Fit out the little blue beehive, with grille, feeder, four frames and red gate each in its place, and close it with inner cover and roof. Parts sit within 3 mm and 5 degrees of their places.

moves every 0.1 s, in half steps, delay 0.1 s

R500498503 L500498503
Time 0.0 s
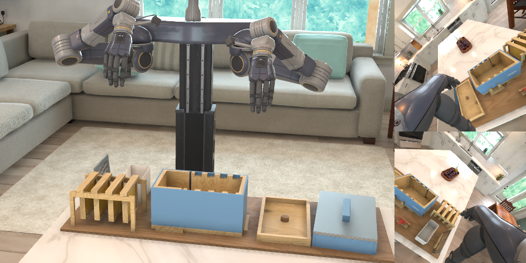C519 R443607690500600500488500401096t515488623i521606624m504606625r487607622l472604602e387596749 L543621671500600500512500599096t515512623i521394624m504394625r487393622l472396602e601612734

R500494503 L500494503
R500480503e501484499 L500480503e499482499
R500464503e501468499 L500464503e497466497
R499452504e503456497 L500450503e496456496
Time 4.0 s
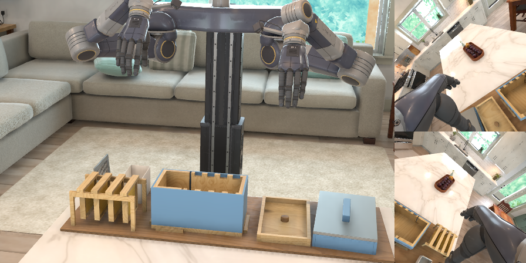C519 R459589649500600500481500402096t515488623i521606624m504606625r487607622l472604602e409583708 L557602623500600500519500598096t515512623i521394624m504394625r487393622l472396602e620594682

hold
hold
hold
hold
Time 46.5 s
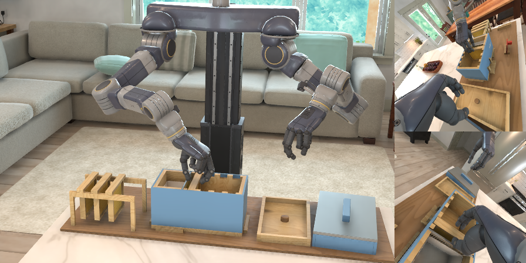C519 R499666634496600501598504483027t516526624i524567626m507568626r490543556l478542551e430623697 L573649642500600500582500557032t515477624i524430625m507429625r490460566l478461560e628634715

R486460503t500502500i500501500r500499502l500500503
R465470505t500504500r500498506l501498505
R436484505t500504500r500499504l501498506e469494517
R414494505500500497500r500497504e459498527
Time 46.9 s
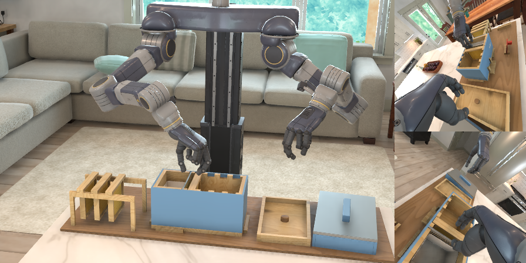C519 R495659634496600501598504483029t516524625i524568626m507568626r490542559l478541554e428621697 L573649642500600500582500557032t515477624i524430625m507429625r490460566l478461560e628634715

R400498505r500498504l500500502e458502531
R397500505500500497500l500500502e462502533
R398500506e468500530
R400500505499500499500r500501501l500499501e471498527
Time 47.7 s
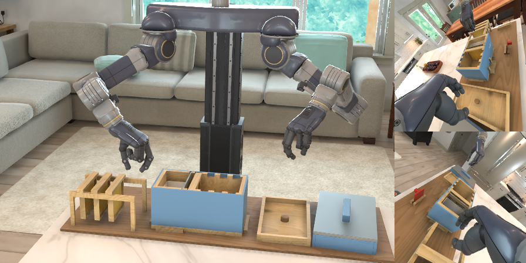C519 R453658635499600500598501482027t516525625i524568626m507568626r490540565l478539559e412620710 L573649642500600500582500557032t515477624i524430625m507429625r490460566l478461560e628634715

R446522503
R475526503
R494522503
hold
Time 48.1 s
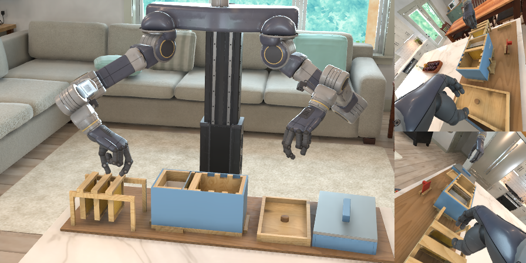C519 R441663636501600500598499482027t516525625i524568626m507568626r490540566l478539559e411621712 L572649642500600500582500557032t515477624i524430625m507429625r490460566l478461560e628634715

hold
hold
hold
R501510501499500501500
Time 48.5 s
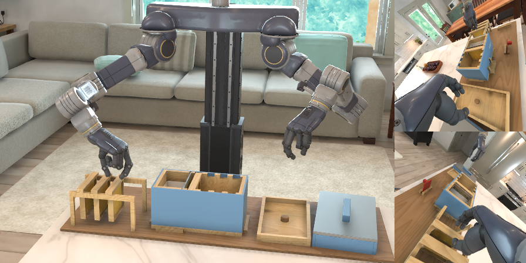C519 R441664636501600500598499482027t516525625i524568626m507568626r490540566l478539559e411621713 L573649642500600500582500557032t515477624i524430625m507429625r490460566l478461560e628634715

R501522501500500503500t499505500i500495500m499495500
R501528501t499506500i500494500m499494500
R501526501t500506500i500494500m500494500
R500516503t500505500i500494500m500494500
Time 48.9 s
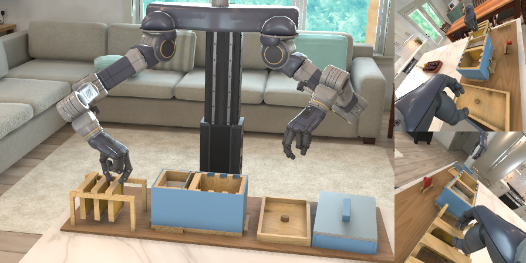C519 R441668635499600500598501482020t515529625i524564626m506564626r490540566l478539559e412623712 L573649642500600500582500557032t515477624i524430625m507429625r490460566l478461560e628634715

Rt500501499i500498499m500499499
Rt501507498i499497499m500497498r500500499
Rt502513496i499495498m500495497r500500497l501500498
Rt502517495i499493498m500493497
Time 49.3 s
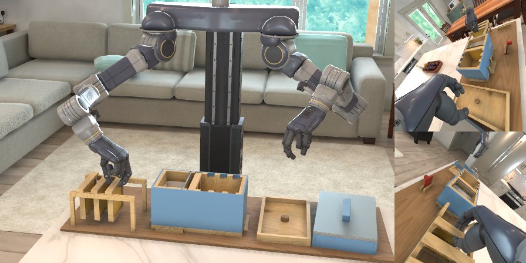C519 R442670635499600500598501483017t515530625i524562626m506562626r490540566l478539559e413624713 L573649642500600500582500557032t515477624i524430625m507429625r490460566l478461560e628634715

Rr500500497l501501497
R500496503r500500497
R500484503r500500497l501500498
R500470503m499492497r500500497l500500498
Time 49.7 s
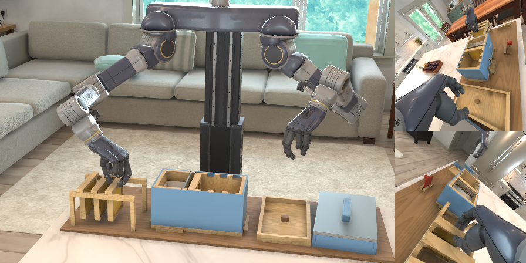C519 R441670635499600500598501482015t515531624i524561626m507562625r490540562l479540556e413624713 L573649642500600500582500557032t515477624i524430625m507429625r490460566l478461560e628634715

R503448503
R510430501r500501497l500500498e491466489
R525416497e494458483
R541412495m500493497l500501498
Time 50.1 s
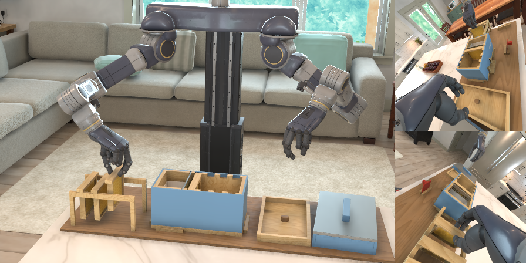C519 R442660635499600500598501482015t515531624i524562626m506561625r491540559l479540554e411619712 L572649642500600500582500557032t515477624i524430625m507429625r490460566l478461560e628634715

R554410494r499501499
R559416494
R575440495
R588464499r500501499l500501499e524482470
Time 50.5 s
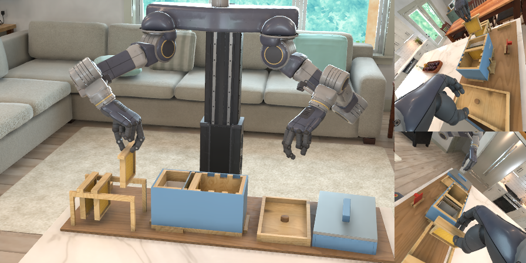C519 R453641633499600500598501482015t515531624i524561626m507561625r490541557l478541552e412611706 L573649642500600500582500557032t515477624i524430625m507429625r490460566l478461560e628634715

R598484501e527490473
R600496501e532496470
R602500502
R602500502
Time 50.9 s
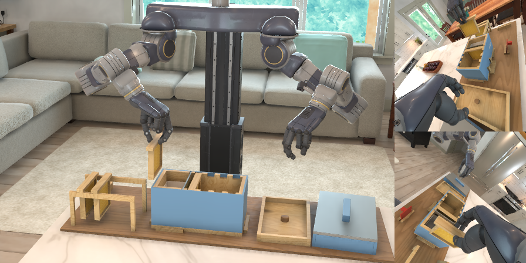C519 R474637633499600500598501482015t515531624i524561626m507561625r490542556l478542551e418609700 L573649642500600500582500557032t515477624i524430625m507429625r490460566l478461560e628634715

R602500502500500497500
R599500502e548496469
R591500502e546490470
R575502504
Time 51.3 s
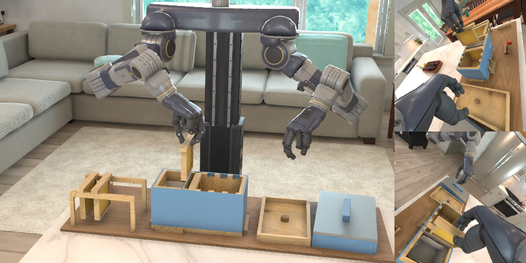C519 R496637632500600501598500483015t515531624i524561626m507561625r490542556l478542551e428609693 L573649642500600500582500557032t515477624i524430625m507429625r490460566l478461560e628634715

R548510502
R523518503
R506514503
hold
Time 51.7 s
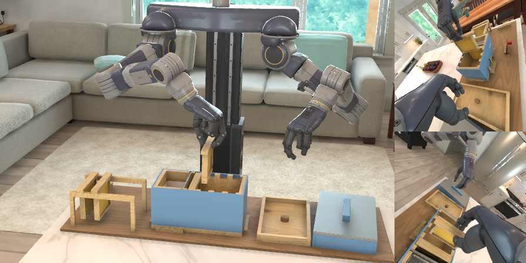C519 R508639632500600500598500482015t515531624i524561626m507561625r490542556l478542551e434609690 L573649642500600500582500557032t515477624i524430625m507429625r490460566l478461560e628634715

hold
hold
R499510504
R497526503
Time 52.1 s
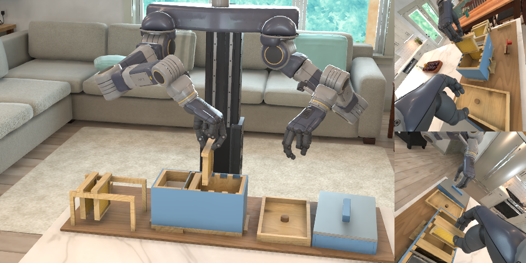C519 R508640632500600500598500482015t515531624i524561626m507561625r490542556l478542551e434610690 L573649642500600500582500557032t515477624i524430625m507429625r490460566l478461560e628634715

R497546503
R497562503
R497572503e501532510
R499574501e503532511
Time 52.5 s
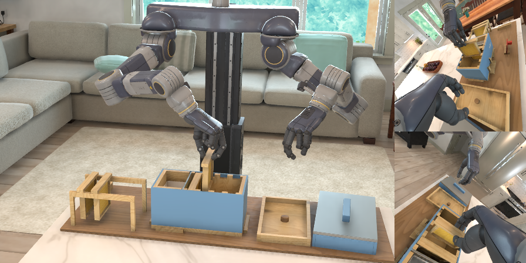C519 R508650632500600500598500483015t515531624i524561626m507561625r490542556l478542551e434616692 L573649642500600500582500557032t515477624i524430625m507429625r490460566l478461560e628634715

R499562501e504528510
R499546504
R496526504
R494516503
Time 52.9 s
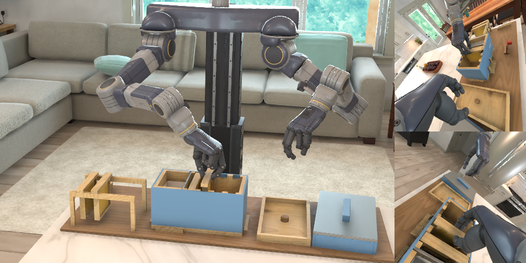C519 R508663632500600500598500483015t515531624i524561626m507561625r490542556l478542551e435621694 L573649642500600500582500557032t515477624i524430625m507429625r490460566l478461560e628634715

R497508500
R500504500
R503500503
R504500504
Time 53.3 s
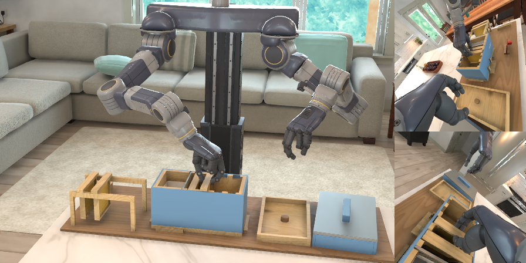C519 R508666632500600500598500483015t515531624i524562626m507561625r490542556l478542551e435623694 L573649642500600500582500557032t515477624i524430625m507429625r490460566l478461560e628634715

R501502507
R497502509
R496502504
R494502500
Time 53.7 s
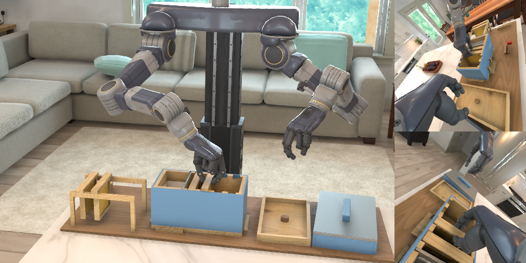C519 R508667633500600500598500483015t515531624i524561626m507561625r490542556l478542551e435623695 L573649642500600500582500557032t515477624i524430625m507429625r490460566l478461560e628634715

R497504500
R499506501
hold
hold
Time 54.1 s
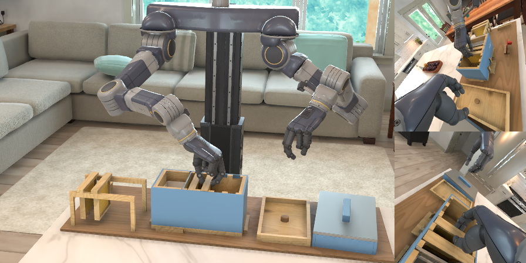C519 R508668632500600500598500483015t515531624i524561626m507561625r490542556l478542551e435624695 L573649642500600500582500557032t515477624i524430625m507429625r490460566l478461560e628634715

hold
Rt501508498i499496499m499497499
Rt500499500i500499500m500499500
Rt500498500i500501500m500501500
Rt500498500i500503500m500503500
Rt500497500i500504500m500504500
Rt500496500i500505500m500505500r500499502l500499501
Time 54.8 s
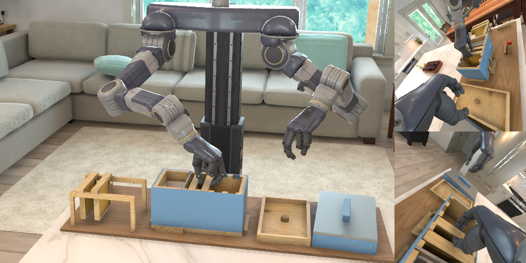C519 R508668632500600500598500483020t515528625i524563626m507563626r490542556l478542551e435624695 L573649642500600500582500557032t515477624i524430625m507429625r490460566l478461560e628634715

Rt500498500r500497503l500500503
Rt500499500r500499506l500499504
Rr500500504l501497504
Rr500499503l501498505
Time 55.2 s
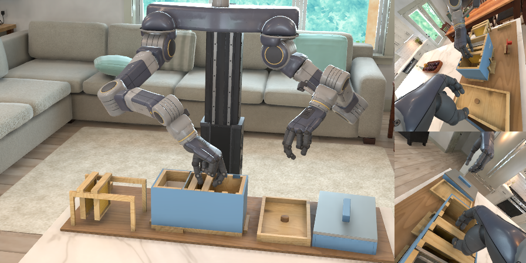C519 R508668632500600500598500483027t515526625i524568626m507568626r490540560l478541554e435624695 L573649642500600500582500557032t515477624i524430625m507429625r490460566l478461560e628634715

Rr500500502
R499498504r500500502
R499494504r500500502l500500501
R497488503r500500502l500500501
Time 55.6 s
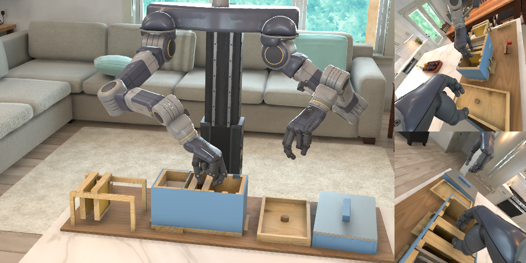C519 R508668632500600500598500483027t515526625i524568626m507568626r490540564l479539559e435624695 L573649642500600500582500557032t515477624i524430625m507429625r490460566l478461560e628634715

R497476503
R499462501
R486460503r500500501
R460466506e473484507
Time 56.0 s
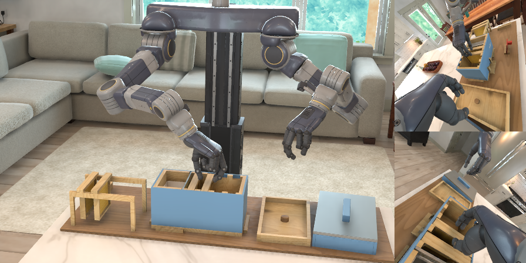C519 R508663632500600500598500482027t515526625i524568626m507568626r490540565l478539560e435622694 L573649642500600500582500557032t515477624i524430625m507429625r490460566l478461560e628634715

R428478508e458492520
R402492508e451500530
R390498509e451506536
R388500511e454504536
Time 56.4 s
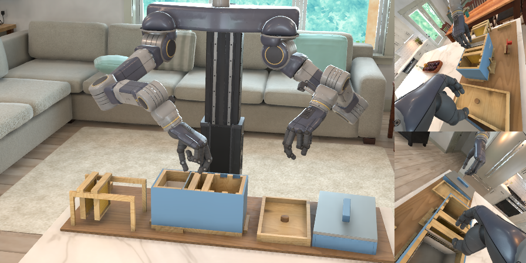C519 R494658633500600500598500482027t515526625i524568626m507568626r490540566l478539560e426620698 L573649642500600500582500557032t515477624i524430625m507429625r490460566l478461560e628634715

R388500511e458500534
R390500509e462498533
R390500509e468496530
R388498508e472492526
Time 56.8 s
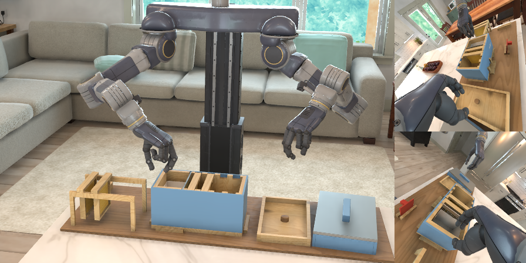C519 R470658635500600500598500482027t515526625i524568626m507568626r490540566l478539560e416621706 L573649642500600500582500557032t515477624i524430625m507429625r490460566l478461560e628634715

R388498508e475488523
R390500509e478486517
R395504509e483486511
R407510509e489488509
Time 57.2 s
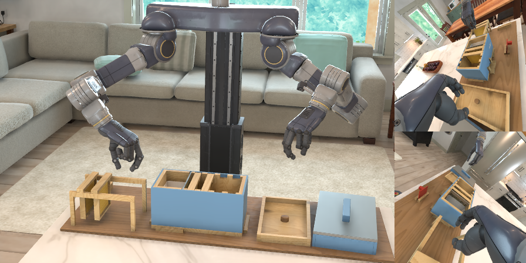C519 R446659636500600500598500483027t515526625i524568626m507568626r490540566l478539560e410619712 L573649642500600500582500557032t515477624i524430625m507429625r490460566l478461560e628634715

R432518506
R468528504
R492526503
hold
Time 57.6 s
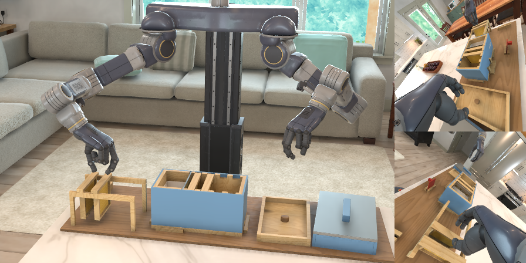C519 R431662637501600500598499483027t515526625i524568626m507568626r490540566l478539560e409618714 L572649642500600500582500557032t515477624i524430625m507429625r490460566l478461560e628634715

hold
hold
hold
hold
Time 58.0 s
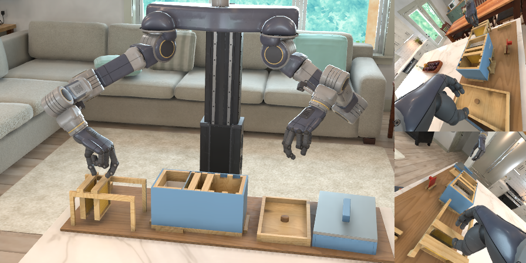C519 R431664637500600500598500483027t515526625i524568626m507568626r490540566l478539560e409619714 L573649642500600500582500557032t515477624i524430625m507429625r490460566l478461560e628634715

R501512501499500501500
R501522501t500505500i499494500m500495500
R501528501500502503500t500506500m500494500
R500526503t500506500i500493500m500494500
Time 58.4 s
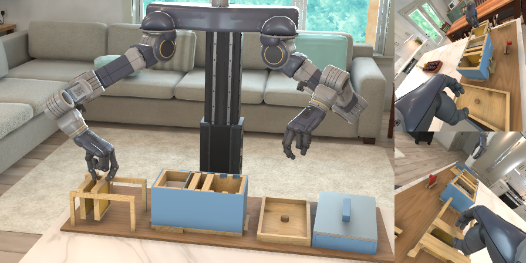C519 R431667637499600500598501482022t515528625i524565626m507565626r490540566l478539560e409620714 L573649642500600500582500557032t515477624i524430625m507429625r490460566l478461560e628634715

R501514504500500500500t500505500i500493500m500494500
R500504503t500502499i500498499m500498499
Rt501508497i499496498m499497498r500501499l500500499
Rt502514495i499494497m499495497r500500497l501500497
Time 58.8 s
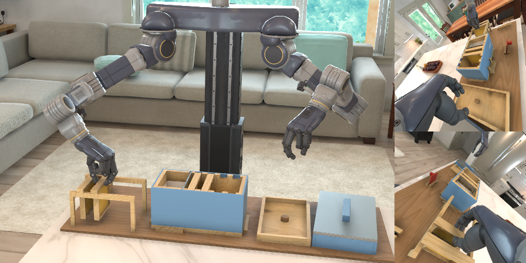C519 R431670637499600500598501482017t515530625i524561626m507562626r490540566l478539560e410622714 L573649642500600500582500557032t515477624i524430625m507429625r490460566l478461560e628634715

Rt502516495i499493497m499494497
Ri499492498r500500497l501501497
R500496503r500500497
R500482503m500494498r500500497l500500498
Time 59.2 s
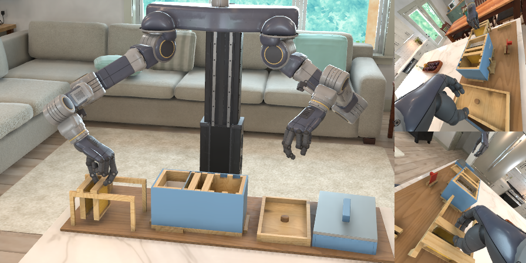C519 R431670637499600500598501482015t515531624i524561626m506562625r490540562l479540556e410622714 L572649642500600500582500557032t515477624i524430625m507429625r490460566l478461560e628634715

R500466503r500500497l500500498
R506442500
R514422500i498492497r500501497l500501498e490462490
R533410498
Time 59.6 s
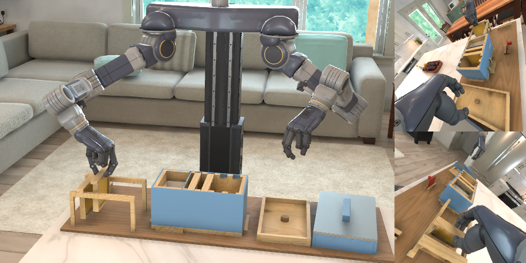C519 R432661637499600500598501482015t515531624i524561626m506562625r490540559l479540554e409619714 L572649642500600500582500557032t515477624i524430625m507429625r490460566l478461560e628634715

R549408495
R564410492r499501499l500501498
R572420492
R586446495e518476470
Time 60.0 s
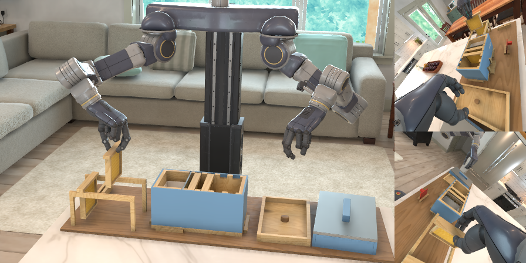C519 R443642635499600500598501482015t515531624i523561626m506562625r490541557l478541551e409611710 L572649642500600500582500557032t515477624i524430625m507429625r490460566l478461560e628634715

R600472495r500501499e522486472
R607490496
R609498498
R609502498
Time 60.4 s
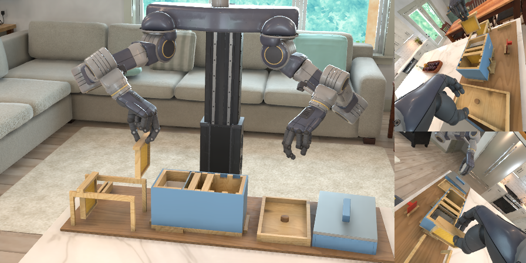C519 R465636633499600500598502482015t515531624i523561626m506562625r490542556l478542551e414608704 L573649642500600500582500557032t515477624i524430625m507429625r490460566l478461560e628634715

R609500498500500497500e541500467
R607500496e545496466
R606498498e551492463
R607498499e555494464
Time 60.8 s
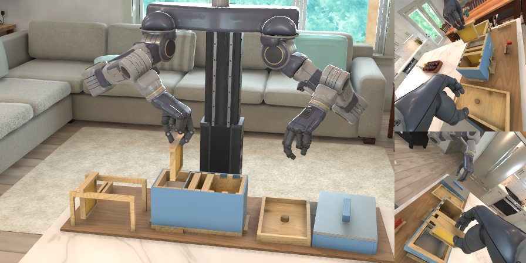C519 R489637632499600501598501482015t515531624i523561626m506562625r490542556l478542551e423609697 L573649642500600500582500557032t515477624i524430625m507429625r490460566l478461560e628634715

R606498498e559492466
R598500498e559490468
R583502498
R555512501
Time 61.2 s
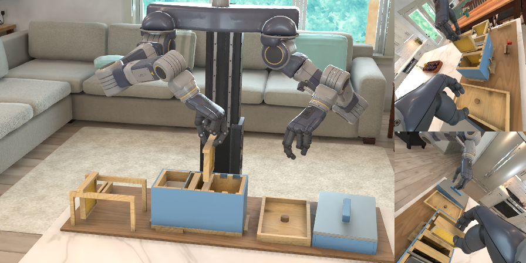C519 R511637631499600501598501482015t515531624i523561626m506562625r490542556l478542551e435606689 L573649642500600500582500557032t515477624i524430625m507429625r490460566l478461560e628634715

R527518501
R506514503499500499500
hold
hold
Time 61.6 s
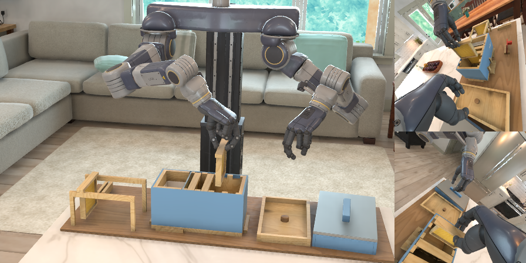C519 R517640631500600500598500482015t515531624i523561626m506562625r490542556l478542551e440608687 L573649642500600500582500557032t515477624i524430625m507429625r490460566l478461560e628634715

hold
R500510503499500499500
R501526504
R499546504499498499500
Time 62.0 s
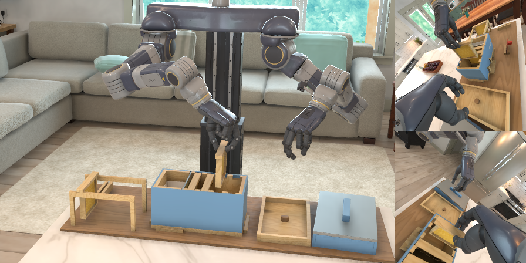C519 R518642631500600500598500482015t515531624i523561626m506562625r490542556l478542551e440608687 L573649642500600500582500557032t515477624i524430625m507429625r490460566l478461560e628634715

R497562503
R497572503e501534510
R499574504e501532510
R497562503t501514496r500501500e503528508
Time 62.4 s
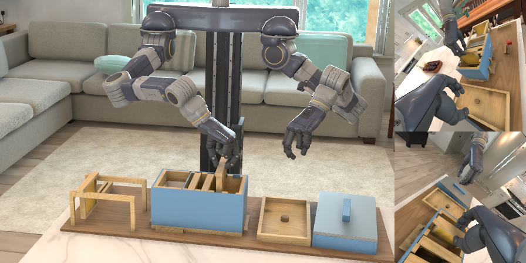C519 R518656631501600499599499483015t515531624i523561626m506562625r490542556l478542551e440615689 L573649642500600500582500557032t515477624i524430625m507429625r490460566l478461560e628634715

R497546503e506522506
R497528503
R496516504
R496506501
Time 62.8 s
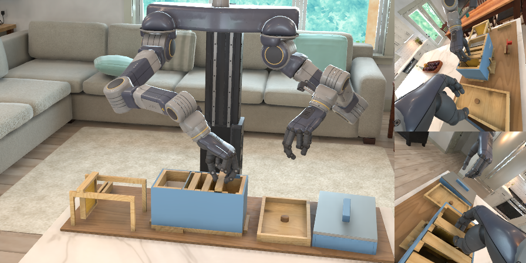C519 R518665631501600499599499483015t514531624i523561625m506562625r490543556l478542551e441620691 L573649642500600500582500557032t515477624i524430625m507429625r490460566l478461560e628634715

R500502500
R503500500
R503500503
R500500506
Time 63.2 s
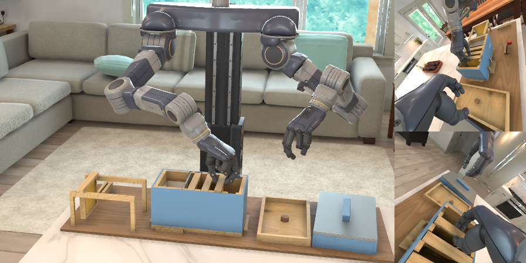C519 R518666631501600499599499483015t515531624i523561625m506561625r490543556l478542551e441621691 L573649642500600500582500557032t515477624i524430625m507429625r490460566l478461560e628634715

R499502507
R496502504
R494502503
R496502501
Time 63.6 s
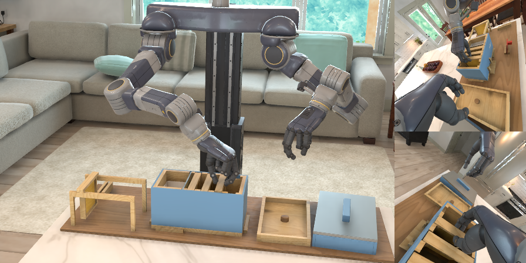C519 R518667631501600499599499483015t515531624i523561625m506561625r490543556l478542551e441622691 L573649642500600500582500557032t515477624i524430625m507429625r490460566l478461560e628634715

R499504501
R500504503
hold
hold
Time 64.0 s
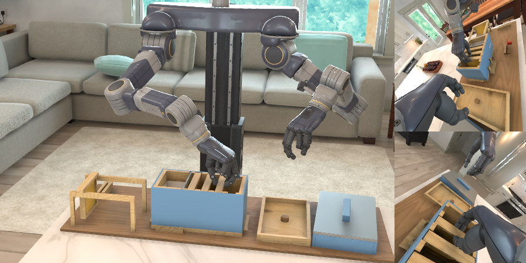C519 R518668631501600499599499483015t515531624i523561625m506561625r490543556l478542551e441622691 L573649642500600500582500557032t515477624i524430625m507429625r490460566l478461560e628634715

hold
Rt501507498i499496499m500497499
Rt501500500i500499500m500499500
Rt500499500i500502500m500501500
Rt500498500i500503500m500503500
Rt500497500i500504500m500504500
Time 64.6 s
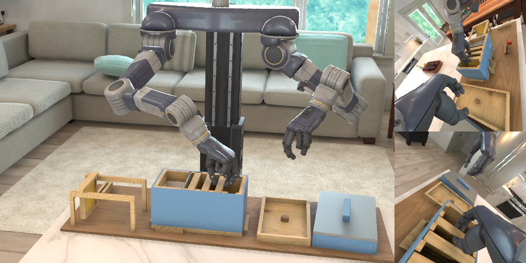C519 R518668631501600499599499483018t515529624i523562626m506562626r490543556l478542551e441622691 L573649642500600500582500557032t515477624i524430625m507429625r490460566l478461560e628634715

Rt500497500i500504500m500504500
Rt500498500i500503500m500503500r500499502l500499503
Rr500498506
hold
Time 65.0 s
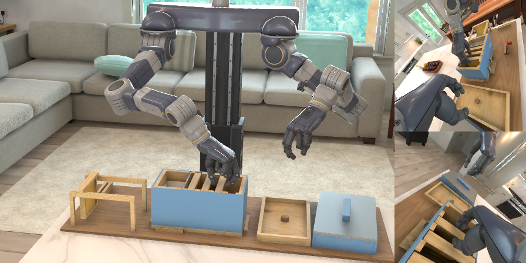C519 R518668631501600499599499483025t515526624i523567626m506567626r490543557l478541551e441622691 L573649642500600500582500557032t515477624i524430625m507429625r490460566l478461560e628634715

Rr500499504l501498503
hold
hold
R499492501l500500501
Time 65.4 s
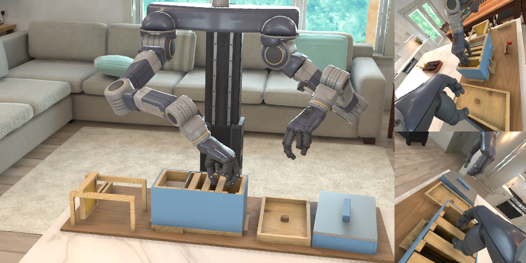C519 R518668631501600499599499483026t515526624i523567626m506567626r490541563l479539555e441622691 L573649642500600500582500557032t515477624i524430625m507429625r490460566l478461560e628634715

R499486501
R499476504r500500501l500500501
R499464504r500500502l500500502
R484460504r500500502
